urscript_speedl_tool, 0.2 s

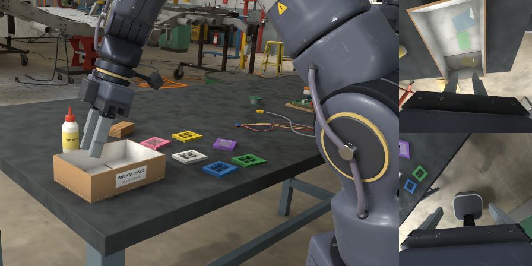R 367 90 778, 0 100 0, 100 0 6, 110. L -172 249 678, -24 95 -17, 54 -1 -84, 32. Camera 328, 2 29 96, 100 -8 0

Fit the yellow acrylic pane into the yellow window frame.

speedl(in_tool([0.000, 0.000, 0.000, 0.00, 0.00, 0.00]), a=5) # right
rq_move(0) # right
speedl(in_tool([-0.003, -0.002, -0.002, -0.24, -0.10, -0.64]), a=5) # left
rq_move(180) # left
